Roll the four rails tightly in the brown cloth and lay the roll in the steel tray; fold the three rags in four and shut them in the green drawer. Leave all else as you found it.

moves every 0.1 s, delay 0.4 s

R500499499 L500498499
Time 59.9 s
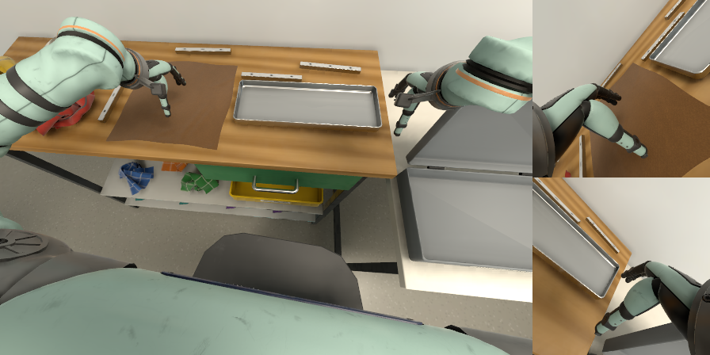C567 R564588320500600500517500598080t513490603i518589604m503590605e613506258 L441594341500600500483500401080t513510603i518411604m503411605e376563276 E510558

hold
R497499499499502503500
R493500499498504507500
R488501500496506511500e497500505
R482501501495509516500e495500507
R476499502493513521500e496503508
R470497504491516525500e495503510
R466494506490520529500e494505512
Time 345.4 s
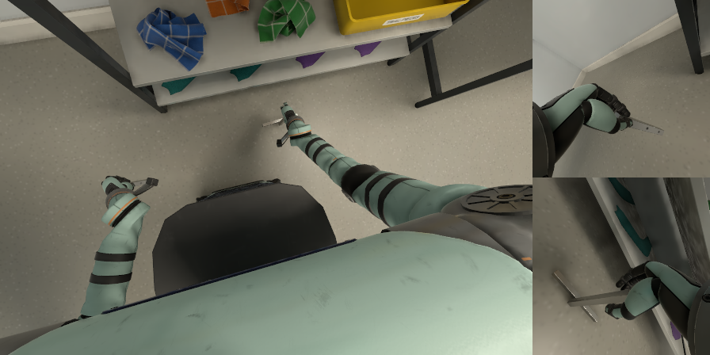C598 R548710302522597511466497594033t512516604i518562605m503562605e569608238 L416666237500600500589500454003t513468605i518455604m504450605e429594157 E485562

R500487500t500497500i500502500m500502500
R500487500t500497500i500503500m500503500
R500486500
R501480500
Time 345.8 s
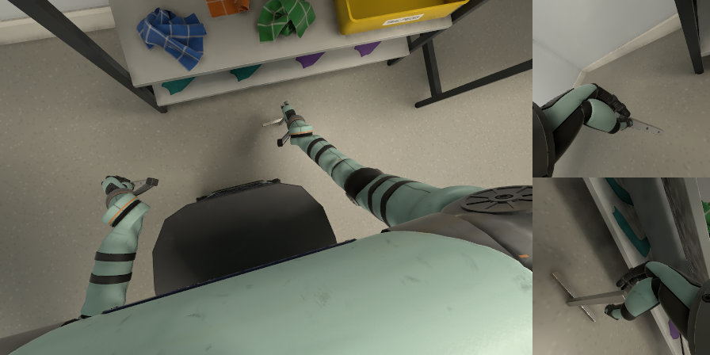C598 R548707302522597511466497594037t512515604i518564605m503564605e571608236 L416666237500600500589500454003t513468605i518455604m503450605e429594157 E485562

R500474500
R500471499
R502471498
R508471491499502502500
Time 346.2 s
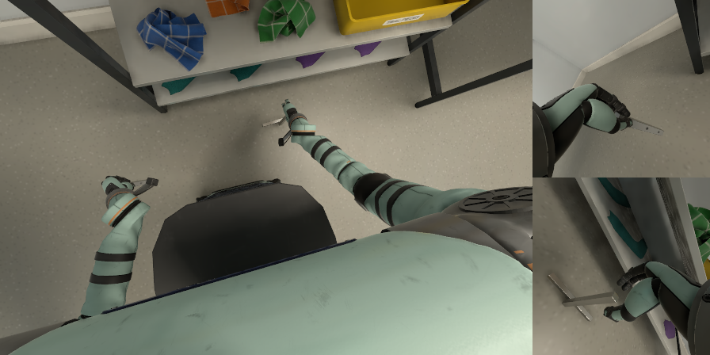C598 R548700303522597511466497594043t512512604i518567605m503568605e578607232 L416666237500600500589500454003t513468605i518455604m503450605e429594157 E485562

R514471483498503505500e530487483
R517471479498503506500
R518471478498503506500
R518471479498504506500
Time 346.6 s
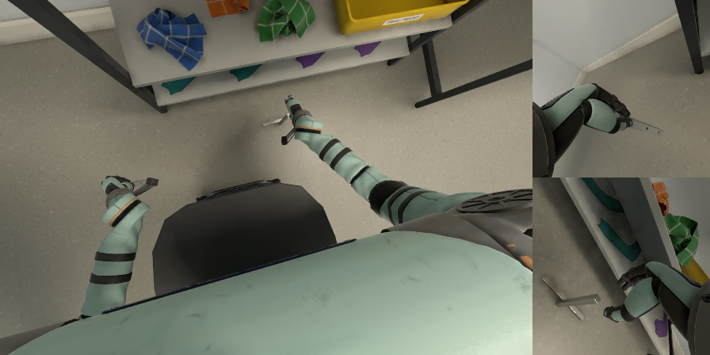C598 R549688301521597510467498594043t512511604i518567605m503568605e588604227 L416666237500600500589500454003t513468605i518455604m503450605e429594157 E485562

R518471479497504506500
R518472479497503506500
R517472479498503507500
R517471478498504507500e525473484
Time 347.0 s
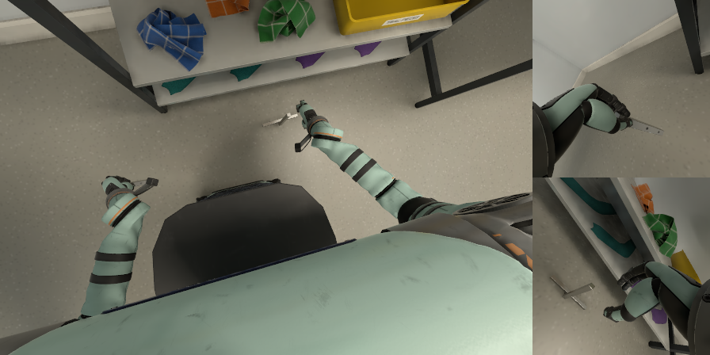C598 R555677292513599506471498596043t512511604i518567605m503568605e598599220 L416666237499600500589500454003t513468605i518455604m503450605e429594157 E485562

R517473480498504506500
R511484488
R504494496
hold
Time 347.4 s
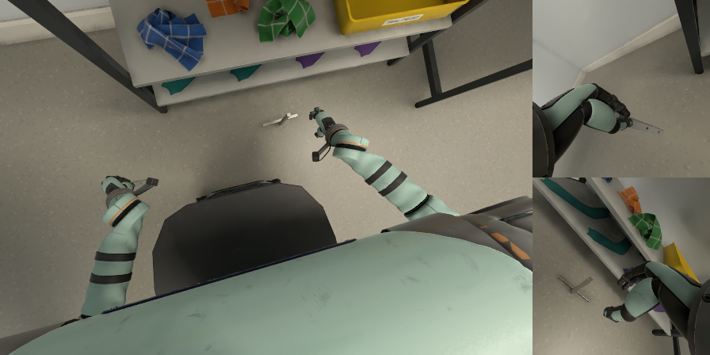C598 R562665283503600502476499597043t512511604i518567605m503568605e609589211 L416666237499600500589500454003t513468605i518455604m503450605e429594157 E485562

hold
hold
hold
R501499500
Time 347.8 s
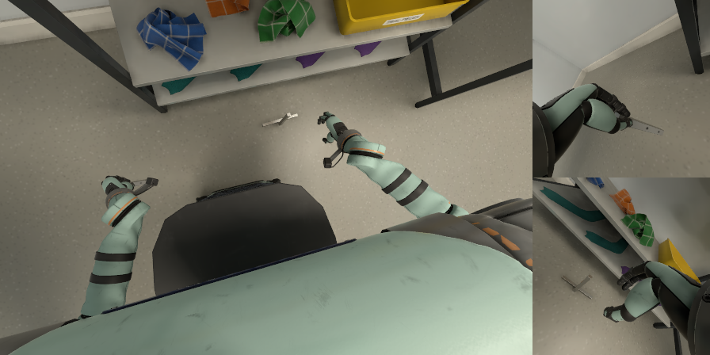C598 R566659278500600500478500598043t512511604i518567605m503568605e615581207 L416666237499600500589500454003t513468605i518455604m503450605e429594157 E485562

hold
R501499499
hold
hold
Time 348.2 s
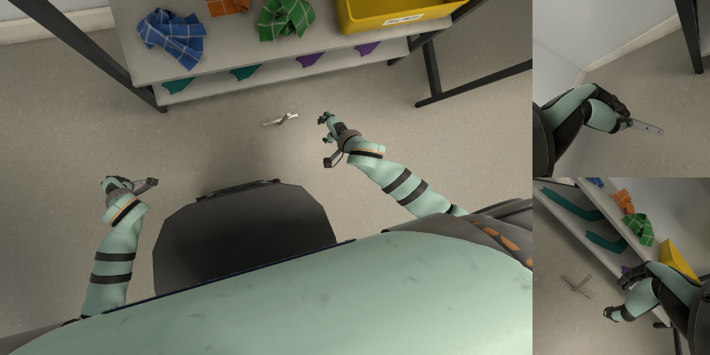C598 R566659279500600500478500598043t512511604i518567605m503568605e615581207 L416666237499600500589500454003t513468605i518455604m503450605e429594157 E485562

hold
B500498500
B502493500
R500499500 B504484500
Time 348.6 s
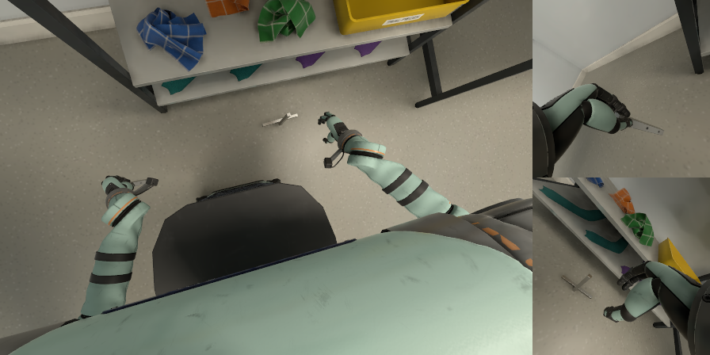C598 R566659278500600500478500598043t512511604i518567605m503568605e615581207 L416666237499600500589500454003t513468605i518455604m503450605e429594157 E485562

B506475500
B508468500
B510461500
B512454501
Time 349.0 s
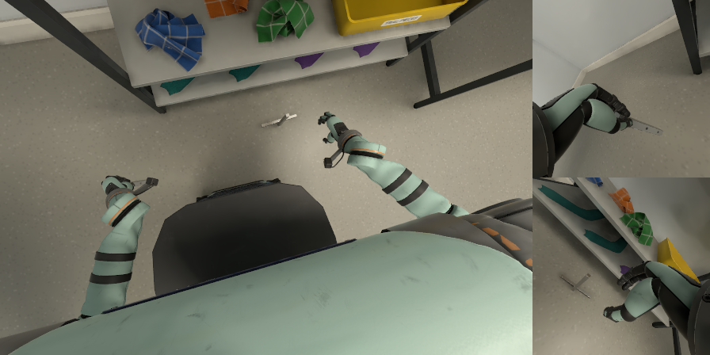C598 R567659279500600500478500598043t512511604i518567605m503568605e615581207 L417666238500600500589500454003t513468605i518455604m503450605e429595157 E485562

B513448501
B514443500
B515439500
B516436500
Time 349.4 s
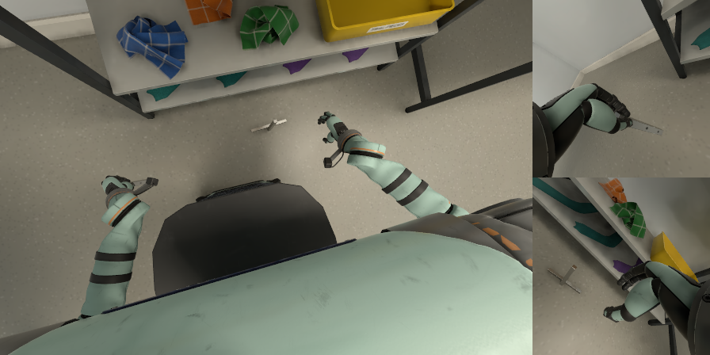C598 R567659279500600500478500598043t512511604i518567605m503568605e614581206 L416666238500600500589500454003t513468605i518455604m503450605e427595156 E485562

B517434500
B517433501
Lt498490496 B517434501
B517435500
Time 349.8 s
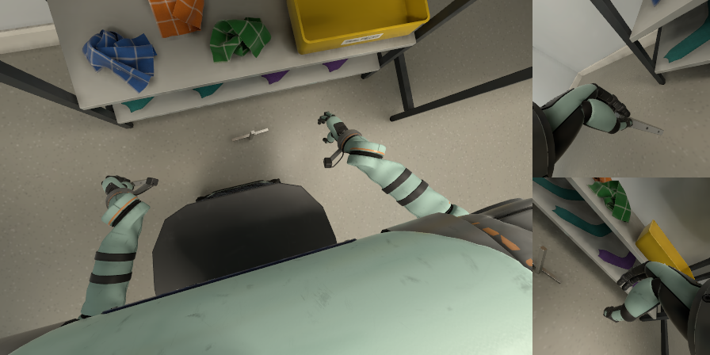C598 R566659279500600500478500598043t512511604i518567605m503568605e616581207 L416666237500600500589500454003t513468605i518455604m503450605e429595157 E485562

B516437500
B515440501
B514444501
B512450500
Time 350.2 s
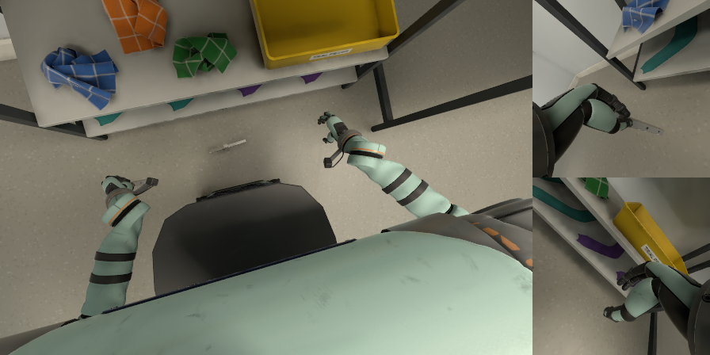C598 R566660279500600500478500598043t512511604i518567605m503568605e612581205 L416666237499600500589501454003t513468604i518455604m503450605e426595155 E485562

B511456500
B510463500
B508470500
B505478500
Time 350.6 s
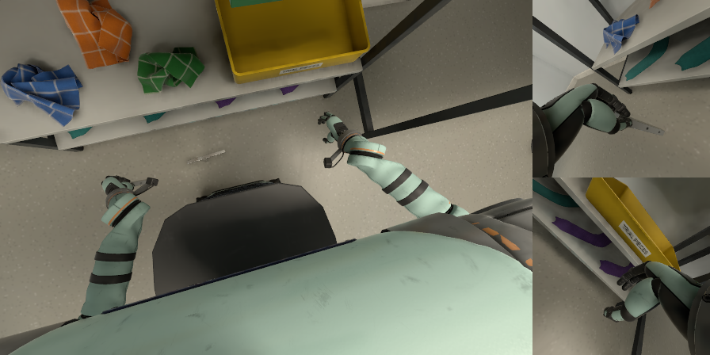C598 R566660278499600500478500598043t512511604i518567605m503568605e612581205 L416666237499600500589501454003t512468604i518455604m503450605e426594155 E485562

B503487500
B501495500
hold
hold
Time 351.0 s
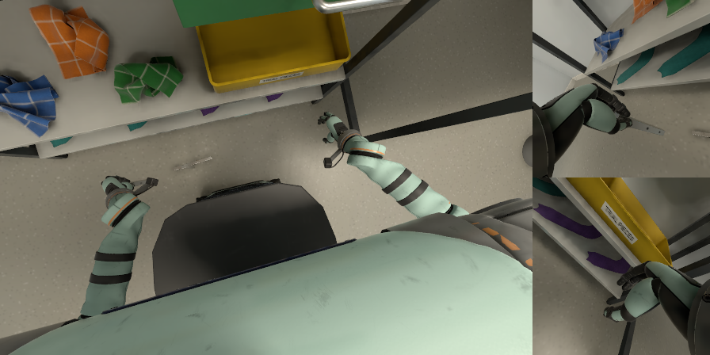C598 R566660278499600500478500598043t512511604i518567605m503568605e614581206 L416666237499600500589501454003t512468604i518455604m503450605e427594156 E485562

hold
hold
L502502508500496500500
L504505517500491500500
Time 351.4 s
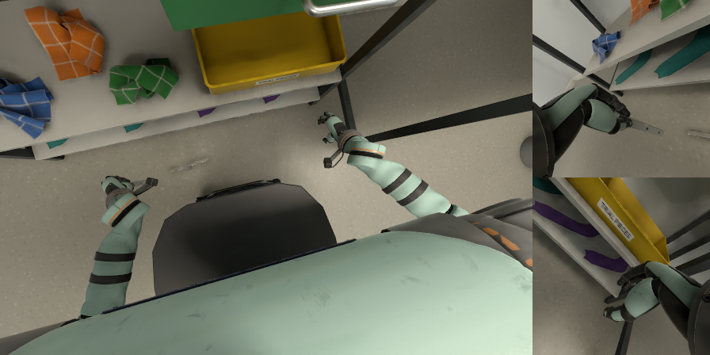C598 R566659279500600500478500598043t512511604i518567605m503568605e616581207 L416666237500600500589500454003t512468604i518455604m503450605e429594157 E485562

L505506520499489500500
L505505520499489500500e513516527
L506505520500490500500e505514528
L505506519499490501500e503513529
